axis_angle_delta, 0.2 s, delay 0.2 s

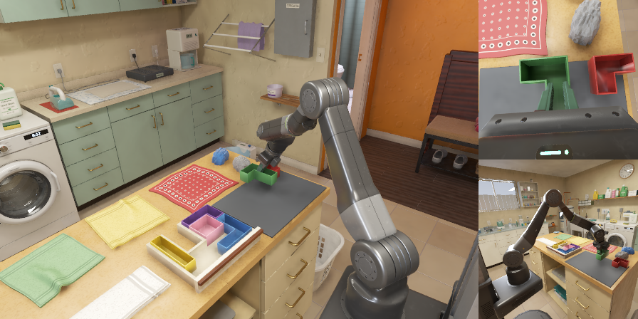R 629 -348 90, 48 -5 -88, -9 -100 0, 17. Camera -8 695 807, 51 -72 -48, -82 -57 -3

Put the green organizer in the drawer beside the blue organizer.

position: -1.3 8.9 5.4; rotation: 0.02 0.01 1.00 19.4; gripper: 2.0
